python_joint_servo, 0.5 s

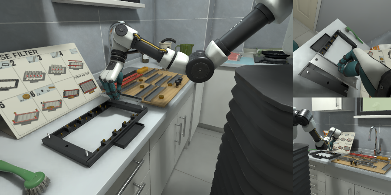R joints 39 5 80 37 -103 -59, 558 -177 86, -2 -5 -100, 34 94 -5, 0, tips 16 40 125, 24 52 126, 9 52 126, -10 43 56, -22 42 51. Torso joints 356. Base. Camera 341 399 359, 14 -89 -43, -99 -15 -2
arm.servo_j([0.682, 0.088, 1.402, 0.653, -1.798, -1.038])
arm.gripper.move(0.000)
arm.move_thumb(0.016, 0.040, 0.125)
arm.move_index(0.024, 0.052, 0.126)
arm.move_middle(0.009, 0.052, 0.126)
arm.move_ring(-0.010, 0.043, 0.056)
arm.move_little(-0.022, 0.042, 0.051)
torso.move(0.356)
base.move(0.000, 0.000, 0.000)

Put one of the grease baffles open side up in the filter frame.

arm.servo_j([0.647, 0.104, 1.319, 0.709, -1.688, -1.117])
arm.move_thumb(0.017, 0.057, 0.118)
arm.move_index(0.022, 0.045, 0.123)
arm.move_middle(0.006, 0.042, 0.120)
arm.move_ring(-0.011, 0.043, 0.056)
